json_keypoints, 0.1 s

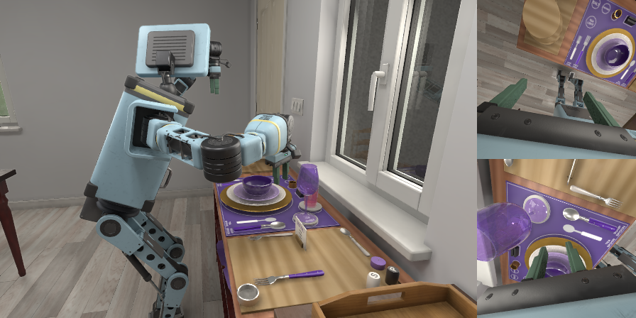R 475 -332 180, 11 15 -98, -91 -38 -17, 35. L 355 246 470, 0 0 -100, 0 -100 0, 110. Base. Camera 79 -1151 524, 27 92 -29, 96 -28 -1
{"right": {"points": [461.6, -350.4, 297.3, 500.5, -321.3, 184.1, 450.0, -342.4, 175.0]}, "left": {"points": [354.8, 246.2, 589.9, 354.6, 180.8, 470.1, 354.6, 310.8, 469.6]}, "base": [0.0, 0.0, 0.000]}

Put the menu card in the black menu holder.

{"right": {"points": [459.1, -394.1, 294.1, 494.5, -366.8, 179.9, 445.0, -378.9, 173.2]}, "left": {"points": [354.7, 246.0, 590.0, 354.5, 180.6, 470.2, 354.5, 310.6, 469.8]}}
